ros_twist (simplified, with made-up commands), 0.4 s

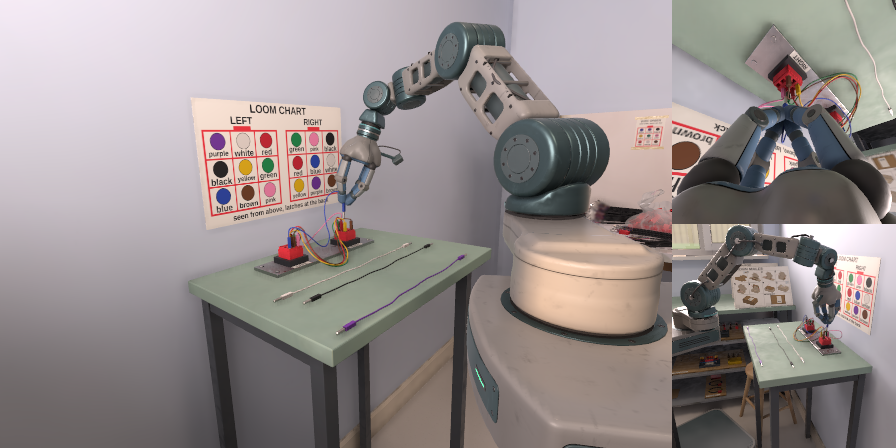R 423 -493 984, 34 11 -93, 45 85 26, 0, tips 0 -8 161, 11 0 160, 0 10 160, -11 0 160. Base. Camera 239 434 1120, 22 -95 -22, -98 -22 -4

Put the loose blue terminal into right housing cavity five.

twist: {linear: {x: -0.001, y: 0.011, z: -0.050}, angular: {x: 0.00, y: 0.00, z: 0.00}}
gripper: {position: 0.000}
thumb: {thumb_x: 0.000, thumb_y: 0.000, thumb_z: 0.000}
index: {index_x: 0.000, index_y: 0.000, index_z: 0.000}
middle: {middle_x: 0.000, middle_y: 0.000, middle_z: 0.000}
ring: {ring_x: 0.000, ring_y: 0.000, ring_z: 0.000}
cmd_vel: {linear: {x: 0.000, y: 0.000}, angular: {z: 0.000}}
